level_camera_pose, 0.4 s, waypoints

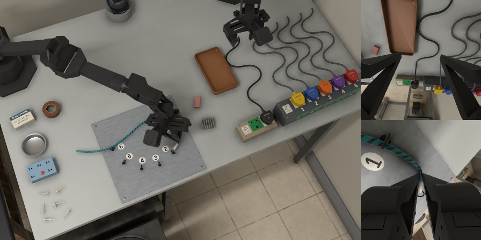R 51 1333 542, 36 89 -29, 83 -44 -33, 5. L 261 1191 844, 4 100 -7, 89 0 46, 66. Camera 1359, 4 91 42, 100 -5 0
R513833385536589471583456467005 L565798461504600493589500546066

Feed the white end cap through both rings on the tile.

R511833382536588469580454461000 L565798461503600492589501546066
